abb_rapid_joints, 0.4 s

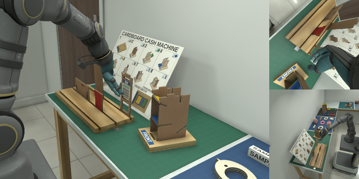R joints -9 13 26 106 -31 45 -31, 460 165 119, 28 -63 -72, 36 77 -53, 17, tips 12 24 104, 17 54 105, 3 54 105. Torso joints 486. Base. Camera 34 -547 473, 52 76 -38, 83 -56 3
MoveAbsJ [-9.0,13.2,25.5,105.9,-31.1,45.1,-31.1], vmax, fine, tool0;
g_MoveTo 17.4;
Set_thumb [12.5,24.0,104.4];
Set_index [17.3,54.2,105.3];
Set_middle [3.1,53.8,105.4];
Set_torso [485.8];
Set_base [0.0,0.0,0.0];

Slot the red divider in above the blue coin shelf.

MoveAbsJ [-17.5,14.4,21.6,105.8,-36.1,40.5,7.5], vmax, fine, tool0;
g_MoveTo 17.6;
Set_thumb [12.1,23.4,104.4];
Set_index [17.3,54.4,105.3];
Set_middle [3.1,53.9,105.4];
Set_base [0.1,0.0,0.0];
